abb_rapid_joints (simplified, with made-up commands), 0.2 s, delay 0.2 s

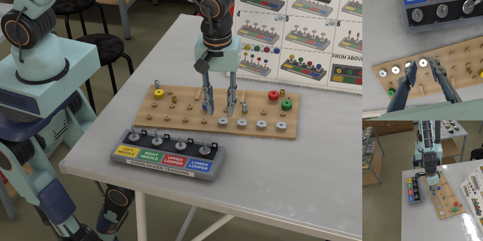R joints -5 31 -2 91 1 58 -102, 557 31 76, 0 0 -100, -97 -25 0, 35. Torso joints 397. Base. Camera 1003 -885 870, -40 66 -63, 88 46 -8
MoveAbsJ [-5.1,30.8,-2.4,91.5,1.5,57.8,-102.3], v10, fine, tool0;
g_MoveTo 35.1;
Set_torso [396.7];
Set_base [0.0,0.0,0.0];

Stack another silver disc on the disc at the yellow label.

MoveAbsJ [-6.4,31.0,-1.8,92.0,1.1,57.1,-101.3], v30, fine, tool0;
